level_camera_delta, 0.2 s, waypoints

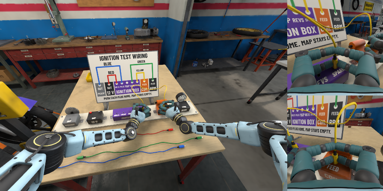R 122 507 519, -49 5 87, 87 2 49, 0, tips 19 -5 107, 19 6 107, -19 11 107, -19 -11 107. L 2 506 496, 36 2 93, 93 4 -36, 0, tips 19 5 107, 19 -6 108, -19 -11 108, -19 11 108. Base. Camera 592, 0 65 76, 100 0 0

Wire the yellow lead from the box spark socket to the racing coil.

R500499501500500500500t500507495i500489491m500488491r500512491 L500499500500500500500t500492494i500512490m500512491r500488491 B500500500
